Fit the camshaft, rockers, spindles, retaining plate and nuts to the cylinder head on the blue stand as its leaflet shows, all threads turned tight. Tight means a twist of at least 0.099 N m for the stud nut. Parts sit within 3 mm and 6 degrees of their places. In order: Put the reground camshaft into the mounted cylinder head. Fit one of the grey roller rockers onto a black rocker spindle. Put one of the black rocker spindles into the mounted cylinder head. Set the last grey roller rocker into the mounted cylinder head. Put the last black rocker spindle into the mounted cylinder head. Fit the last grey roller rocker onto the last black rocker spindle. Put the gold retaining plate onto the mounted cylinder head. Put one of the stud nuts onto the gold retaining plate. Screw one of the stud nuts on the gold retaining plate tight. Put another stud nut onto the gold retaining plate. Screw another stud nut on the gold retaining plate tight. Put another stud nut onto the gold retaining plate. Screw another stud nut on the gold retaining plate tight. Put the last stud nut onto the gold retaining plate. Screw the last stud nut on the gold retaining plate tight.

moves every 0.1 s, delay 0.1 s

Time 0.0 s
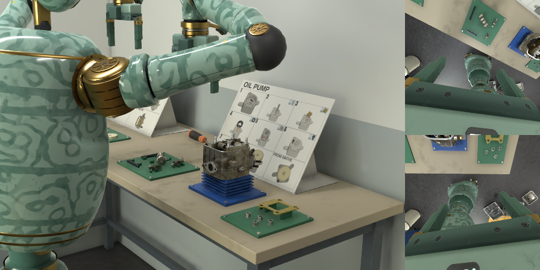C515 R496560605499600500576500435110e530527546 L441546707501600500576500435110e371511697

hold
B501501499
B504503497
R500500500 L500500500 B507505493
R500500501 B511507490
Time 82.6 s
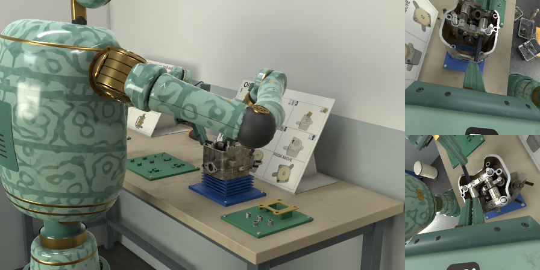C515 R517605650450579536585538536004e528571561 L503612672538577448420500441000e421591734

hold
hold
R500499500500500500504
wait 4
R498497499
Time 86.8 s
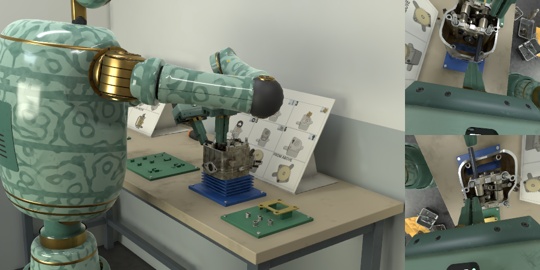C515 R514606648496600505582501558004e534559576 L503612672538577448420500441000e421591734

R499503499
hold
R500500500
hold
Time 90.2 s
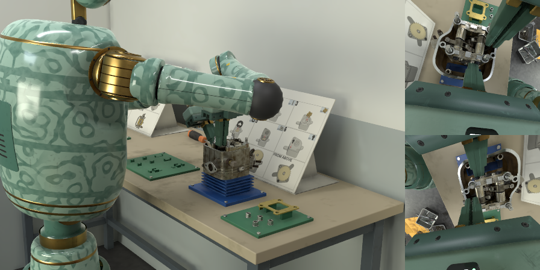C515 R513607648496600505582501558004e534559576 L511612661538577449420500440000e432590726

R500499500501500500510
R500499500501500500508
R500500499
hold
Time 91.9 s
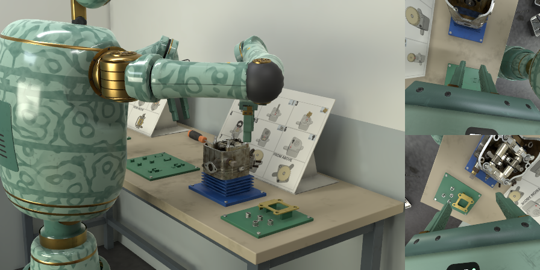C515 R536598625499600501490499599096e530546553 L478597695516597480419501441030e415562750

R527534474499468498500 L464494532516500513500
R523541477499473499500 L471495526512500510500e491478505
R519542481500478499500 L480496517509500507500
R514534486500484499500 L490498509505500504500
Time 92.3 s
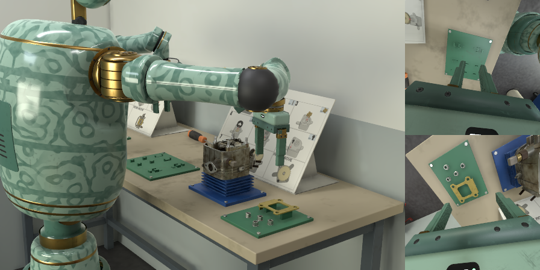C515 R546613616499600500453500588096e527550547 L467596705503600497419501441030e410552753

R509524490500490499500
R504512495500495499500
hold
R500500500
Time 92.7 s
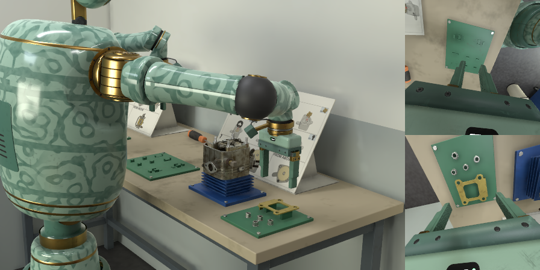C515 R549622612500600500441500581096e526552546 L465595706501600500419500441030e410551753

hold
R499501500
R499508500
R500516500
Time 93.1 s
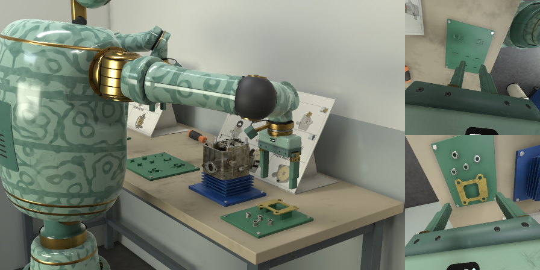C515 R549624612500600500441500581096e526553546 L465595706500600500419500441030e410551753

R500524501500501500500
R500528501
R500525500
R500520500501500500500
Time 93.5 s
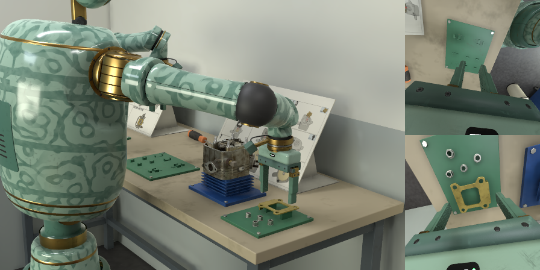C515 R550635612500600500442500582096e527557548 L465595706500600500419500441030e410551753

R499516500
R499513500
R499507500
hold
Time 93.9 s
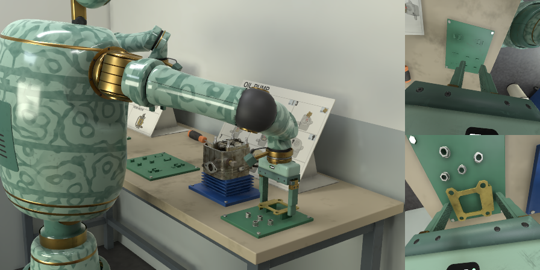C515 R550640612500600500442500582096e527560549 L465595706500600500419500441030e410551753

hold
R500500500500500500460
R500500500500500500460
R500499500500500500460
hold
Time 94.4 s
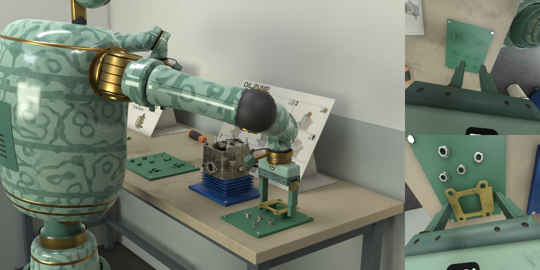C515 R550640612500600500442500582096e527560549 L465595706500600500419500441030e410551753

hold
hold
R499500500500500500460
R499500500500500500490
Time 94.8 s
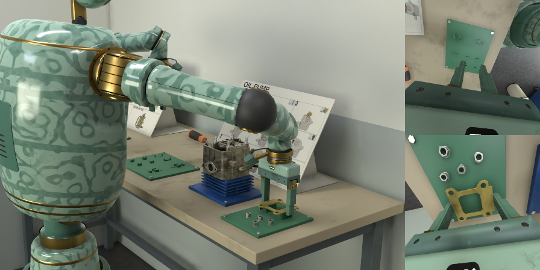C515 R550640612500600500442500582083e527560549 L465595706500600500419500441030e410551753

R499500500500500500490
R500500499500500500490
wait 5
R499489500e501492499
R499476500
R498464502
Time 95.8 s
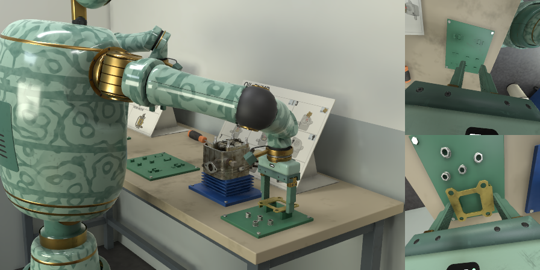C515 R549635612500600501442500582083e527557548 L465595706500600500419500441030e410551753

R497456504
R495448507
R493444510
R490446513
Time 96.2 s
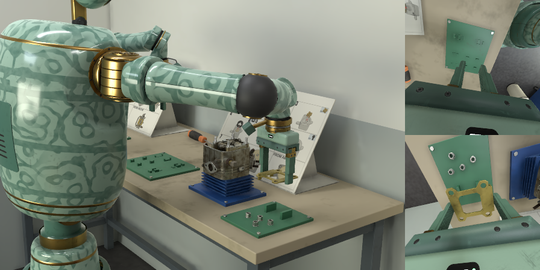C515 R548614615500600501442499582083e527550547 L465595706500600500419500441030e410551753

R487452517
R483462525
R478473532
R472485540
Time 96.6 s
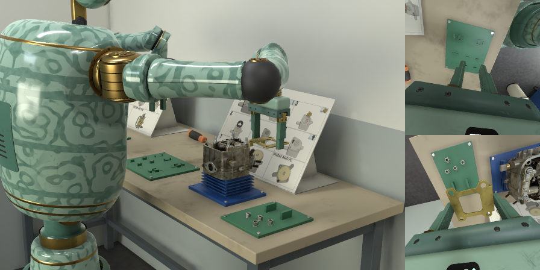C515 R540597626500600500442500582083e530544555 L465595706500600500419500441030e410551753

R468493546
R467498547e509496546
R468499546
R473500538
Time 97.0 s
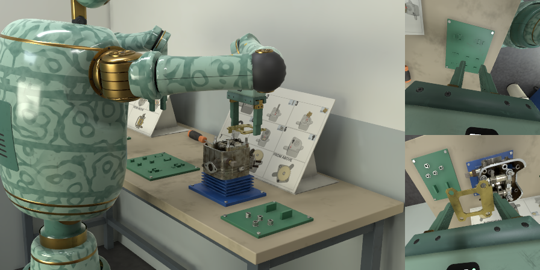C515 R527595646500600500442500582083e534542575 L465595707500600500419500441030e410550753

R478501529
R487505518
R494509508
R498507502
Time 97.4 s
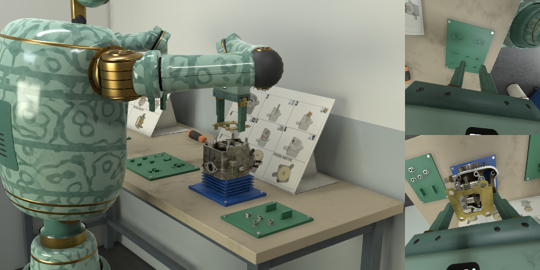C515 R520598655500600500442500582083e534544585 L465595706500600500419500441030e410551753

hold
hold
hold
R500505500
R501511499
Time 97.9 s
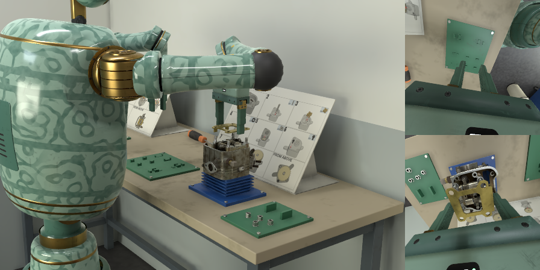C515 R520599655500600500442500582083e534545585 L465595706500600500419500441030e410551753

R500512499
R500509500
R499505500
hold
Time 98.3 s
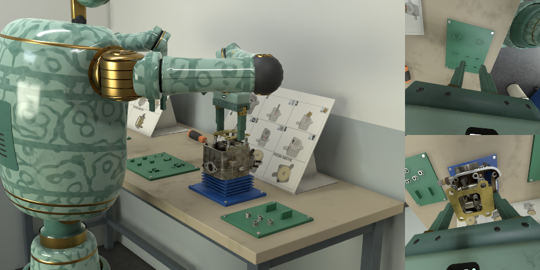C515 R521604655500600500442500582083e534547585 L465595706500600500419500441030e410551753

hold
hold
R500500500
R500502500
R500503500
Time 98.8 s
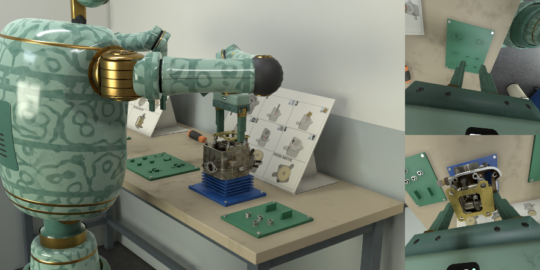C515 R521605655500600500442500582083e534548585 L465595706500600500419500441030e410551753

R499503500
R499503500
R499504500
R499505500
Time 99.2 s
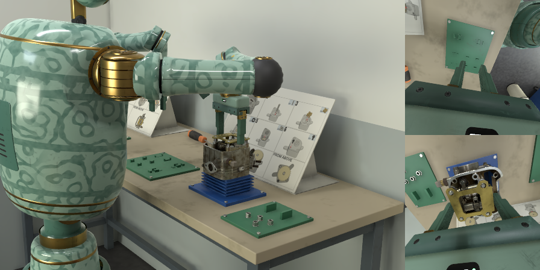C515 R520606655500600500442500582083e534549585 L465595706500600500419500441030e410551753

R500505500
R500504499
R500504499
R500504499
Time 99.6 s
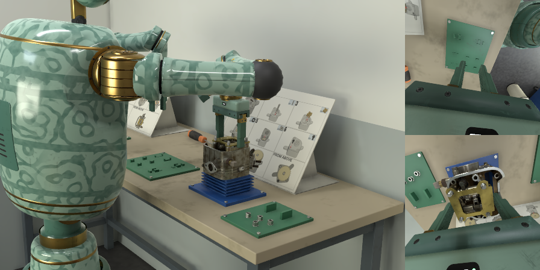C515 R521609655500600500442500582083e534550585 L465595706500600500419500441030e410551753

hold
R500499500
hold
hold
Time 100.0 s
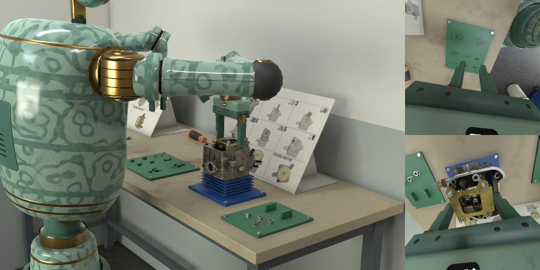C515 R521608655500600500442500582083e534550585 L465595706500600500419500441030e410551753

hold
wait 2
R499500499500500500511
hold
R499499500
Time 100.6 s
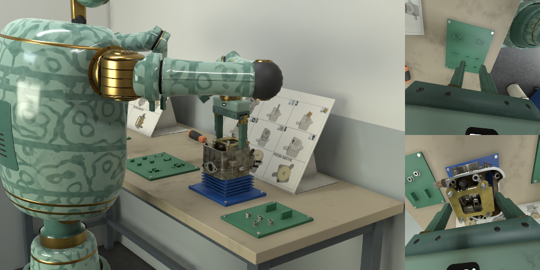C515 R521609655500600500442500582094e534550585 L465595706500600500419500441030e410551753

R500490500
R500479499
R500476495500494499500
R501478489500487499460
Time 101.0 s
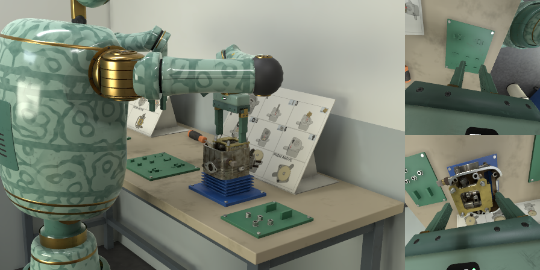C515 R521602655501600500439500579094e535546584 L465595707500600500419500441030e410551753

R504487479500475500460
R506496469500464500460
R507501463499458500467
R507501461499454500500
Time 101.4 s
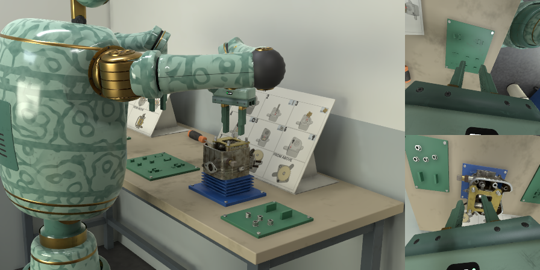C515 R523599642500600501409500540021e534541571 L465595706500600500419500441030e410551753

R507503462499454500500
R507507462499454499500
R507515464499457500500
R507524467499460500500
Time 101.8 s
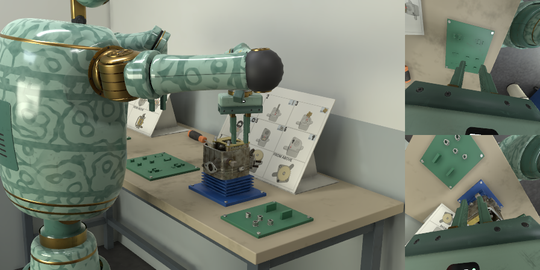C515 R526602626500600501404500473021e530541554 L465595706501600500419500441030e410551753

R506536468499463500500
R505544471499467500500
R504546474500471499500
R504544476500474499500
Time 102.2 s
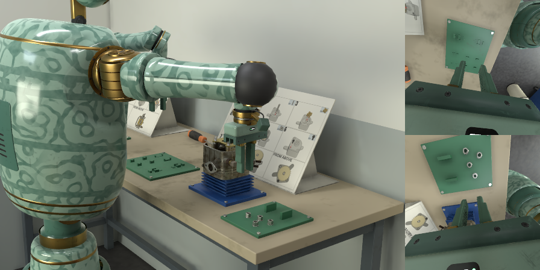C515 R528621613500600501429500429021e525547543 L465595706500600500419500441030e410551753

R503535481499479500500
R502524487500486500500
R501513493500492500500
hold
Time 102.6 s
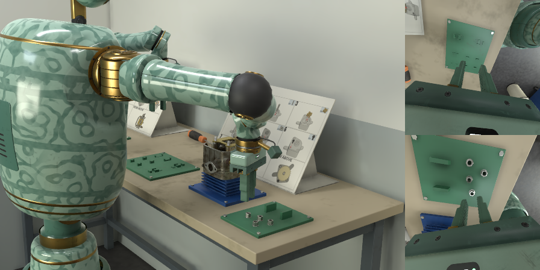C515 R529633607500600500449500414021e523551540 L465595706500600500419500441030e410551753

R500500500
hold
R500500500
R500506500
R501514501500499499500
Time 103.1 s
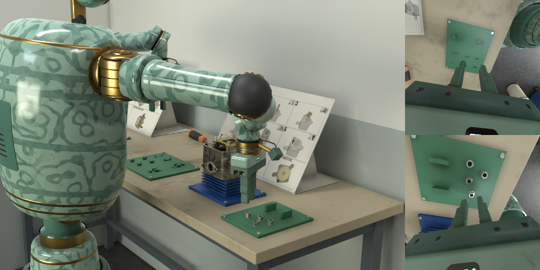C515 R529634607500600500449500414021e523551541 L465595706500600500419500441030e410551753

R501518501
R501518501500499500500
R501515501
R500512500
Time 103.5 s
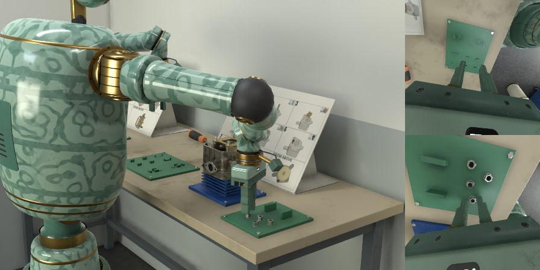C515 R530641607500600500450500413021e525554544 L465595706500600500419500441030e410551753

R499508499
R499502500501500500500
hold
R499499500500500500479
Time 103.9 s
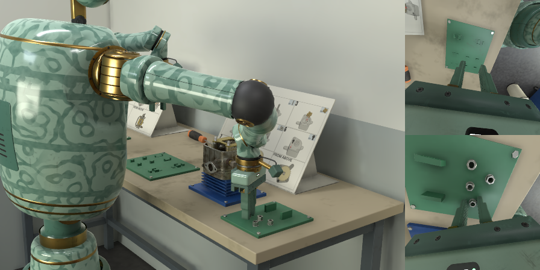C515 R530644607500600500450501413021e525555544 L465595706500600500419500441030e410551753

R500500500e501498501
Re501498501
hold
hold
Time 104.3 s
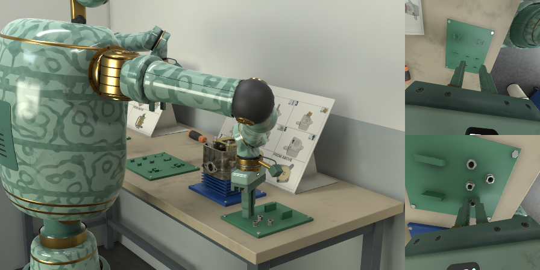C515 R530643607500600500450500413012e525554544 L465595706500600500419500441030e410551753

hold
R500490500
R500477501500497500500
R498464505500489500500
R496455509499481500500
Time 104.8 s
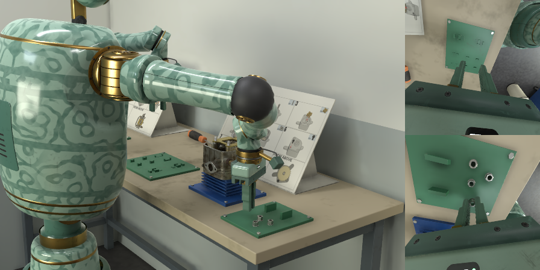C515 R530634608500600501457501410012e524551542 L465595706500600500419500441030e410551753

R495449513499475500500
R495446515499471500500
R494447516499469500500e504475509
R493449519499468500500
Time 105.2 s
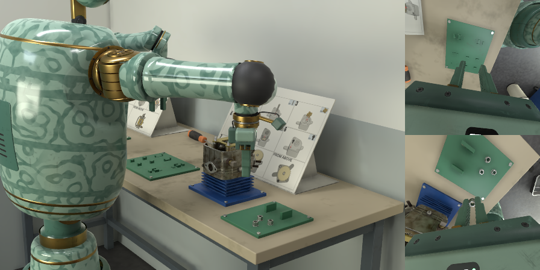C515 R528611615501600501498501400012e525542544 L465595706500600500419500441030e410550753

R491460526499466500500
R489471534499462501500
R487483542499460501500
R485493546500460500500
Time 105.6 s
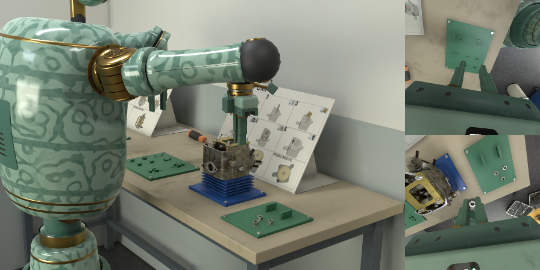C515 R523598629500600500552500414012e530533559 L465595706500600500419500441030e410550753

R486498541501466500500
R489500532501473500500
R493506518501484500500
R497510508501493500500
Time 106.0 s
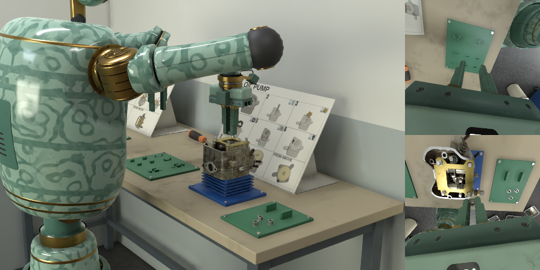C515 R519598643500600500581500442012e532531574 L465595707500600500419500441030e410550753

R499508502
hold
hold
hold
R499501500
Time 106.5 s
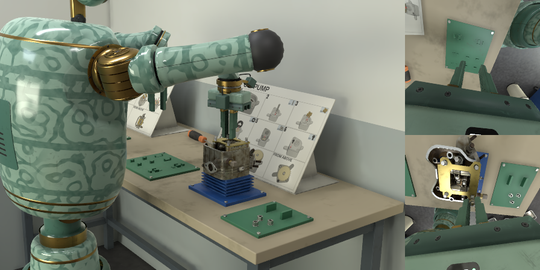C515 R519601644500600501583500444012e533532574 L465595706500600500419500441030e410550753

R499503500
R499505499499500500500
R500505499
R500505500
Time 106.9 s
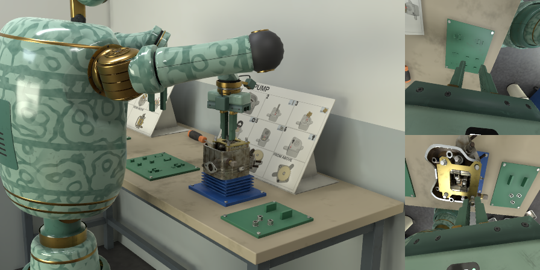C515 R518602644500600500583500444012e533533575 L465595706500600500419500441030e410550753

R499505500
R499505500
R499505499
R499505499
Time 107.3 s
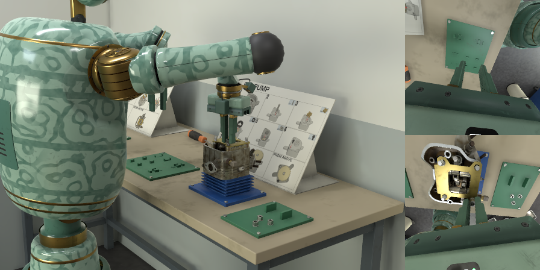C515 R519605644500600500583500444012e533534576 L465595706500600500419500441030e410550753

R499499500
R499499499
hold
hold
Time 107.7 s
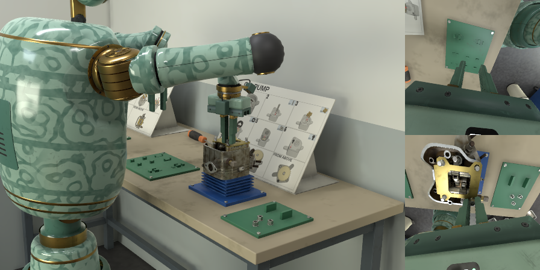C515 R519605644500600500583500444012e533534575 L465596707500600500419500441030e410550753

hold
hold
R499499499500511500500
R499499499500524500500
R499499499500536500500
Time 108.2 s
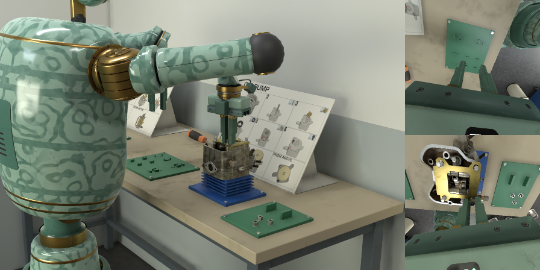C515 R519605644500600500572500430012e533534575 L465595707500600500419500441030e410550753

R499499499500547500500
R499499499501552500500
R499499499501553500500
R499499499501552500500
